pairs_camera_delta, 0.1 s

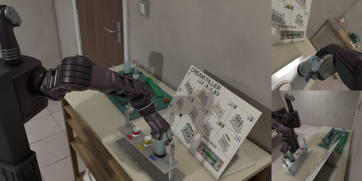R 90 176 1058, 1 85 53, 80 31 -51, 40, tips 12 13 105, 20 66 105, 5 65 105, -8 35 47, -18 35 43. Base. Camera 862, -1 -85 -52

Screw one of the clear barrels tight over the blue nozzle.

position x=+2 y=+0 z=+1 rotation rx=-0.1 ry=+27.6 rz=+17.1 grip=-15 thumb thumb_x=+3 thumb_y=+19 thumb_z=-4 index index_x=-1 index_y=-9 index_z=-1 middle middle_x=+0 middle_y=-9 middle_z=-2 ring ring_x=+0 ring_y=+1 ring_z=+0 little little_x=+0 little_y=-1 little_z=+1 | base forward=+0 left=+0 turn_left=+0.0
